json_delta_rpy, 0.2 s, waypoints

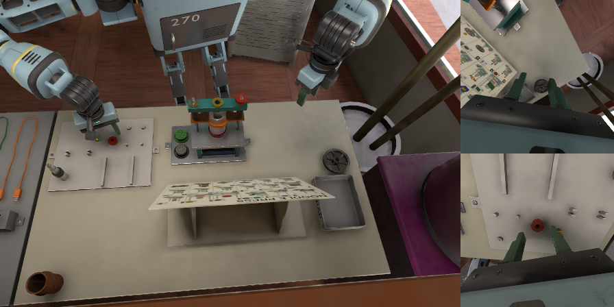R 326 -392 57, 0 0 -100, 7 -100 0, 50. L 509 184 253, 0 0 -100, -40 92 0, 44. Base. Camera 883 -199 866, -40 18 -90, 33 94 4

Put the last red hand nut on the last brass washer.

{"right": {"position": {"x": 0.0, "y": 0.0, "z": -5.0}, "rotation": {"roll": 0.0, "pitch": -0.1, "yaw": 0.6}}, "left": {"position": {"x": 0.1, "y": -0.1, "z": 0.2}}, "base": {"forward": 0.2, "left": -0.1, "turn_left": 0.0}}
